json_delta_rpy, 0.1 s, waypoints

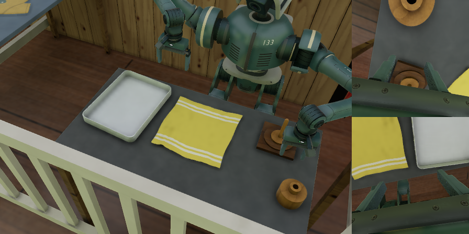R 315 -272 228, 0 0 -100, 0 -100 0, 110. L 479 274 117, -2 0 -100, 15 -99 0, 62. Base. Camera 1243 134 1051, -61 -25 -75, -40 92 2

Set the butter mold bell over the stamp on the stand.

{"right": {"position": {"x": 0.0, "y": -0.1, "z": -0.1}}, "left": {"position": {"x": 28.6, "y": 10.3, "z": -4.1}, "rotation": {"roll": 0.1, "pitch": -0.2, "yaw": 1.8}}, "base": {"forward": 0.1, "left": -0.3, "turn_left": 0.0}}
